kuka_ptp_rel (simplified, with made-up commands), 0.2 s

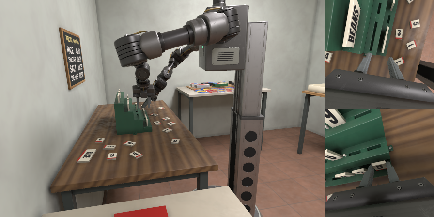R joints 61 56 -108 110 -5 -38 -84, 521 -295 68, 62 22 -76, 25 -96 -7, 35. L joints 76 23 -93 113 -66 -19 -82, 450 52 157, 10 -34 -94, -96 -26 0, 47. Torso joints 843. Base. Camera 240 1108 419, 10 -96 -25, -100 -9 -4

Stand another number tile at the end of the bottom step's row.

R: PTP_REL {A1 -2.71, A2 -0.02, A3 -0.69, A4 0.41, A5 7.90, A6 -1.95, A7 -7.14}
R: GRIP(24.7)
L: PTP_REL {A1 0.01, A2 0.00, A3 -0.01, A4 0.10, A5 -0.03, A6 -0.06, A7 0.10}
